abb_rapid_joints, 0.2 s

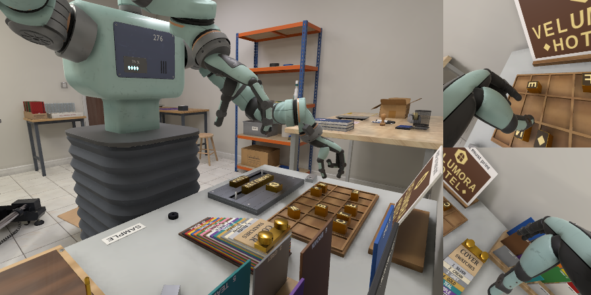R joints 100 52 -97 118 -147 82 -104, 467 -86 250, 0 0 -100, 100 0 0, 81, tips 13 -10 103, 18 89 104, 3 90 105. L joints 26 41 -33 100 42 -99 120, 510 288 73, 14 -14 -98, -69 -72 1, 17, tips 13 -18 104, 13 -61 105, 5 -36 62. Torso joints 322. Base. Camera 713 -421 303, -64 74 -22, 76 65 0
T_ROB_R: MoveAbsJ [100.3,51.5,-96.7,118.5,-147.3,81.7,-104.2], vmax, fine, tool0;
T_ROB_R: g_MoveTo 80.6;
T_ROB_R: Set_thumb [12.6,-10.3,103.3];
T_ROB_R: Set_index [17.8,89.0,104.3];
T_ROB_R: Set_middle [3.4,89.6,105.3];
T_ROB_L: MoveAbsJ [26.4,41.2,-32.5,100.0,41.9,-99.2,120.0], vmax, fine, tool0;
T_ROB_L: g_MoveTo 17.5;
T_ROB_L: Set_thumb [12.8,-18.5,104.3];
T_ROB_L: Set_index [12.7,-60.7,105.3];
T_ROB_L: Set_middle [5.1,-36.4,62.4];
Set_torso [321.7];
Set_base [0.0,0.0,0.0];

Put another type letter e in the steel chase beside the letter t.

T_ROB_R: MoveAbsJ [100.4,51.6,-96.6,118.5,-147.1,81.7,-104.3], vmax, fine, tool0;
T_ROB_L: MoveAbsJ [30.3,32.7,-29.4,91.7,40.7,-113.5,136.4], vmax, fine, tool0;
T_ROB_L: g_MoveTo 17.8;
T_ROB_L: Set_thumb [13.0,-19.1,104.3];
T_ROB_L: Set_index [12.7,-60.0,105.2];
T_ROB_L: Set_middle [5.6,-36.4,62.2];
Set_torso [320.8];
